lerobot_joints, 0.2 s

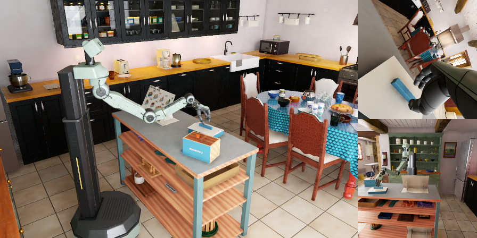R joints -14 49 67 5 -73 -40, 852 212 113, 29 -24 -93, 68 73 3, 40, tips 19 27 149, 30 86 150, 8 86 150, -13 48 80. Torso joints 598. Base. Camera 618 -1878 1007, 1 92 -39, 100 -1 -1
{"j1.pos": -14.4, "j2.pos": 49.0, "j3.pos": 66.9, "j4.pos": 5.1, "j5.pos": -72.6, "j6.pos": -39.5, "grip.pos": 35, "thumb_x.pos": 19.4, "thumb_y.pos": 26.6, "thumb_z.pos": 148.9, "index_x.pos": 30.3, "index_y.pos": 86.2, "index_z.pos": 149.8, "middle_x.pos": 8.1, "middle_y.pos": 86.1, "middle_z.pos": 149.7, "ring_x.pos": -13.2, "ring_y.pos": 48.4, "ring_z.pos": 80.0, "t1.pos": 597.9, "forward.pos": 0.0, "left.pos": 0.0, "turn_left.pos": 0.0}

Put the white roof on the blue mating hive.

{"j1.pos": -14.4, "j2.pos": 48.8, "j3.pos": 66.8, "j4.pos": 5.2, "j5.pos": -72.2, "j6.pos": -39.4, "grip.pos": 35, "thumb_x.pos": 19.4, "thumb_y.pos": 26.9, "thumb_z.pos": 148.9, "index_x.pos": 30.3, "index_y.pos": 86.2, "index_z.pos": 149.8, "middle_x.pos": 8.1, "middle_y.pos": 86.2, "middle_z.pos": 149.7, "ring_x.pos": -13.2, "ring_y.pos": 49.1, "ring_z.pos": 79.5, "t1.pos": 597.9, "forward.pos": 0.0, "left.pos": 0.0, "turn_left.pos": 0.0}
